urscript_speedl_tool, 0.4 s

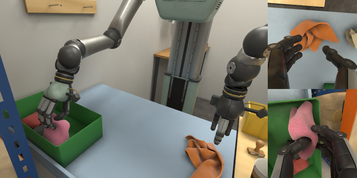R -262 364 450, -24 90 -37, -50 -44 -75, 8, tips 0 -10 143, 23 6 144, 0 16 147, -23 8 145. L 306 363 425, 0 100 0, -55 0 -83, 46, tips 0 32 145, 23 -31 147, 0 -31 147, -23 -31 147. Base. Camera 506, 2 44 90, 100 -5 0

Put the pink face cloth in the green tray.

speedl(in_tool([-0.007, -0.012, 0.053, 0.00, 0.00, 0.00]), a=5) # right
rq_move(254) # right
set_thumb([0.000, 0.000, 0.000]) # right
set_index([0.000, 0.000, 0.000]) # right
set_middle([0.000, 0.000, 0.000]) # right
set_ring([0.000, 0.000, 0.000]) # right
speedl(in_tool([0.000, 0.000, 0.000, 0.00, 0.00, 0.00]), a=5) # left
rq_move(162) # left
set_thumb([0.000, 0.000, 0.000]) # left
set_index([0.000, 0.000, 0.000]) # left
set_middle([0.000, 0.000, 0.000]) # left
set_ring([0.000, 0.000, 0.000]) # left
set_base([0.000, 0.000, 0.000])
